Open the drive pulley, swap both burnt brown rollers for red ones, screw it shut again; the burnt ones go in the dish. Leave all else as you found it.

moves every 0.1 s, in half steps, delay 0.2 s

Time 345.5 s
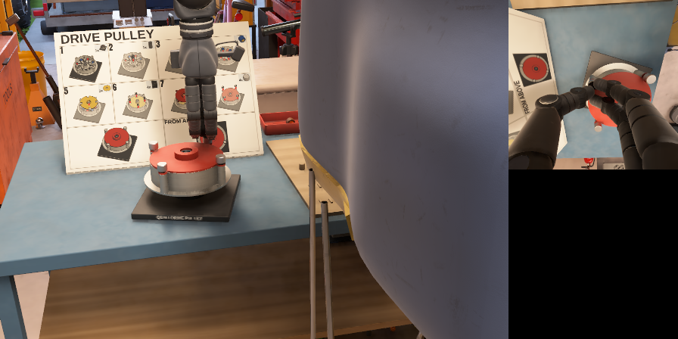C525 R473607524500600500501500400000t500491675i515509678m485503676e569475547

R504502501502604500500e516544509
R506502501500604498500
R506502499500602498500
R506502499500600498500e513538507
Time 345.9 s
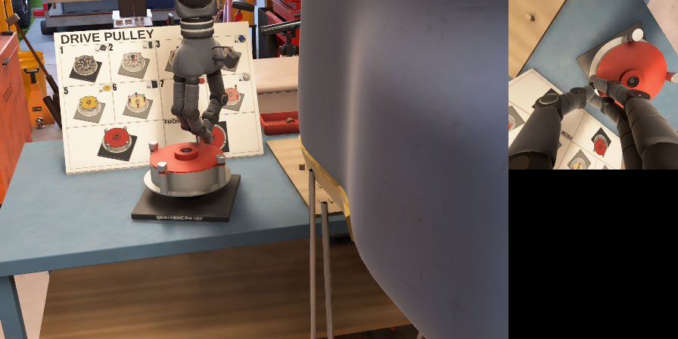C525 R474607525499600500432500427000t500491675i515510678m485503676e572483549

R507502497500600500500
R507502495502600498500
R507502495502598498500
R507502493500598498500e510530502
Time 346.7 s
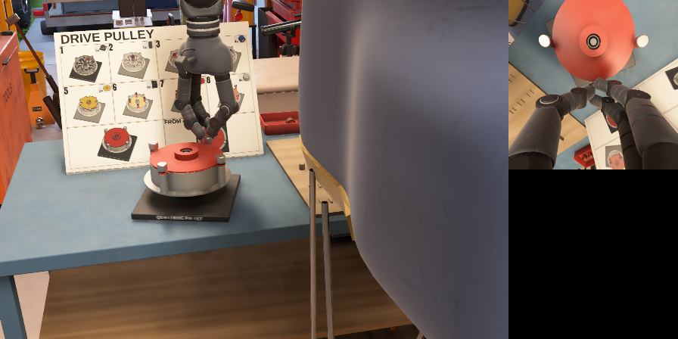C525 R477607526499600500420500559000t500492675i515511678m485503676e578497552

hold
hold
R501500496500498500500t500505498i500492497m500499500e500494500
R500500498500492500500t500499500i500498498m500505501
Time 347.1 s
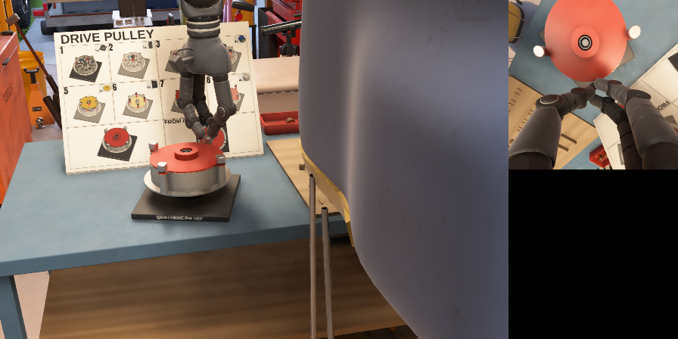C525 R477607526500600500426500567000t500492675i515511678m485504676e577498552

R498498498500474498500t500494502i500501500m500508502e488470498
R496498499500452498500t500493502i500502500m500508502
R494498499500426500500
R492498498500410500500
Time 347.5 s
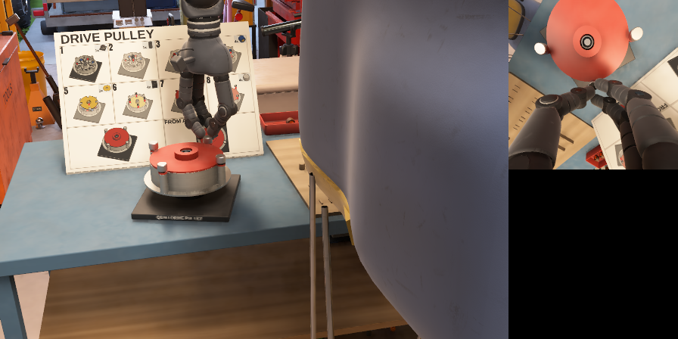C525 R477607526500600500421500561000t500491675i515512678m485508677e577494551

R492498498500402500500m500501500
R491498496500400500500e487468495
R491496494498398500500e483464493
R493496493498398500500e482462490
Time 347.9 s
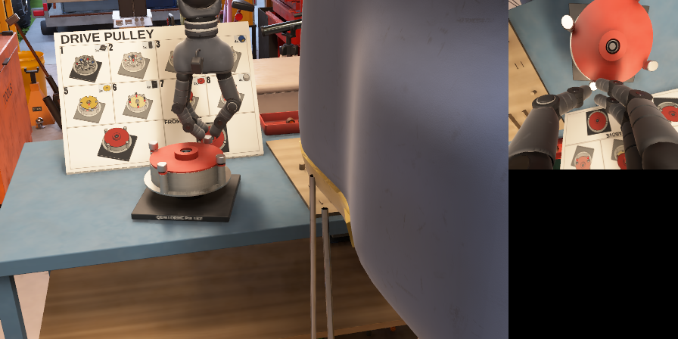C525 R476607526500600500400500504005t500485676i515513678m485513678e574489551

R493498493500398500500e484464491
R495496493500398500500t500501500
R496498491500398500500
R496498491498398500500e487468491
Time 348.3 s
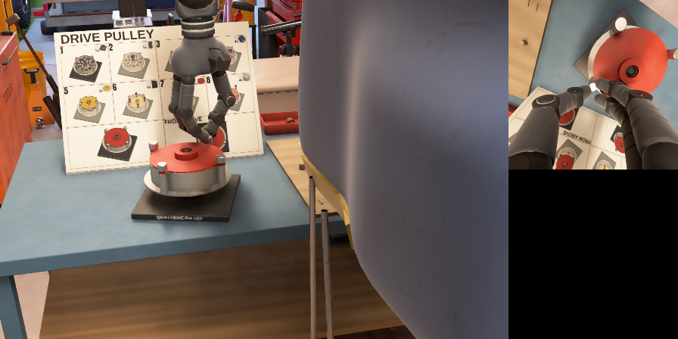C525 R474607525500600500424500435005t500485677i515513678m485513678e571480549

R498498491498398500500e484462489
R498498491500398502500e484460487
R500498490500398502500e486462487
R502498490500398500500e486464487
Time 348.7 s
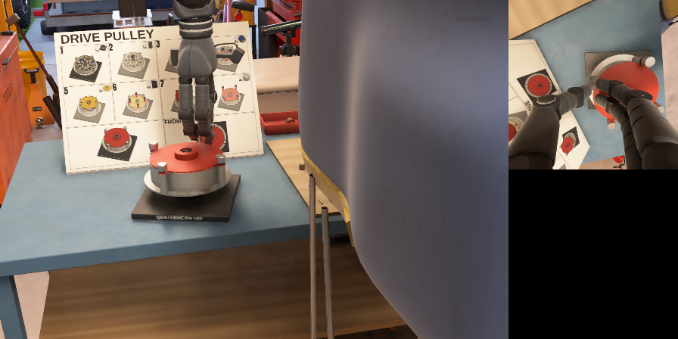C525 R474607524501600500489500401004t500486677i515513678m485513678e567472546

R504496493498398500500e483462484
R504498493498398500500e483458482
R506498493500398500500
R507496495500398500500
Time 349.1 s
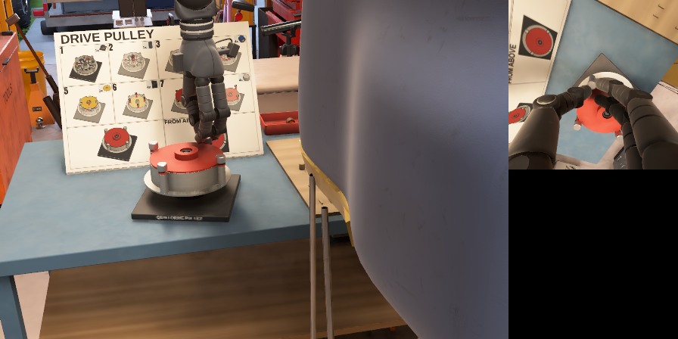C525 R474607522500600500560500420004t500486677i515513678m485513678e564463543

R507496497498398500500
R507498497498398500500e480462478
R506498499500398500500
R506496501500398500500
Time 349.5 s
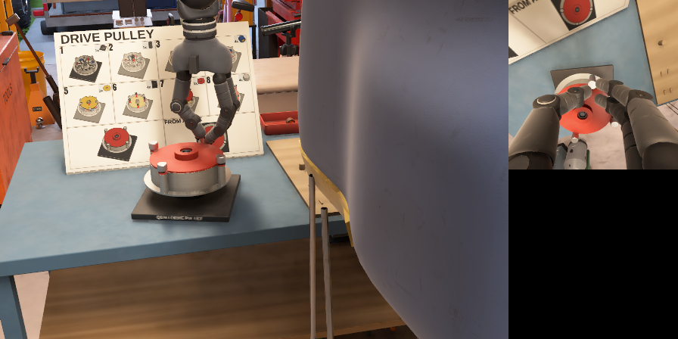C525 R476607522500600500599500483004t500486677i515513678m485513678e560454539

R504496501498398500500
R504498501498398500500e477464473
R504498503500398502500
R503498505500398502500
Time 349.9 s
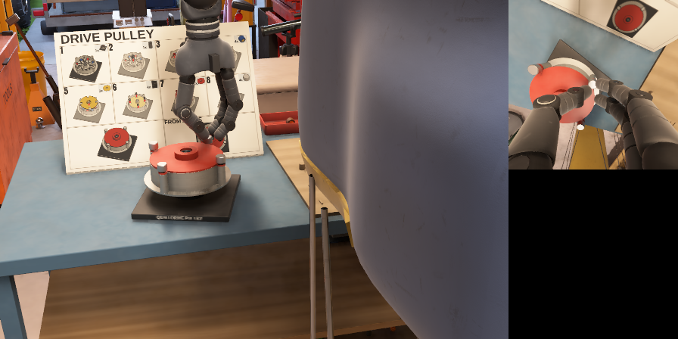C525 R477607522500600500583500556004t500486677i515513678m485513678e556445533

R503498507498396500500e468468465
R499498506500394500500
R497500505500394500500
R497500504500406500500
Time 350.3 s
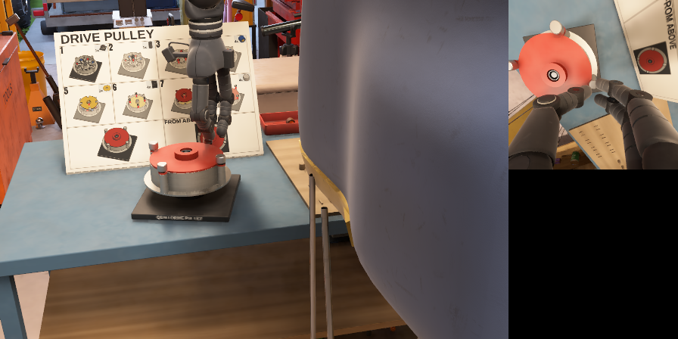C525 R478607523500600500522500598004t500486677i515513678m485513678e550437526

R498498502500444500500
hold
hold
R500500498500504500500t500501500i500498500m500499500
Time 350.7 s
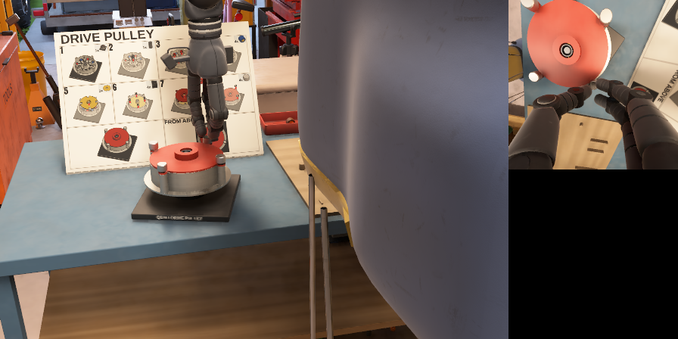C525 R477607524500600500460500592004t500486677i515513678m485513678e543432519

R500500498500508500500t500505500i500495500m500495500e511518518
R501500496500518500500i500499500
R501500494500534500500t500499500m500495500
R502500492500564500500t500505498i500495498m500498499
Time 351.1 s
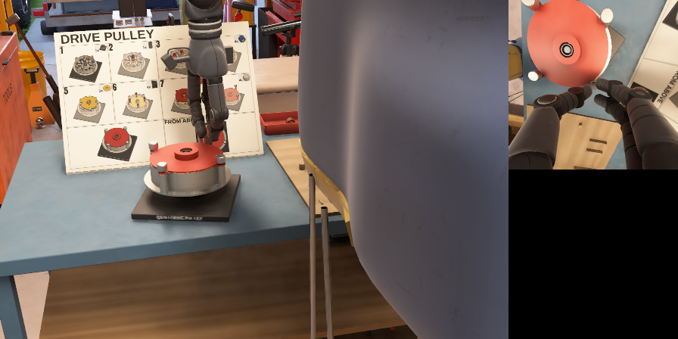C525 R477607525500600500462500592002t500487677i515512678m485512678e544432520

R500500492500590500500
R500502492500602500500t500505498i500494498m500499499
R500502490500604498500t500504498m500499499e525542536
R498502489500606498500t500504498i500494498m500498499e520544531
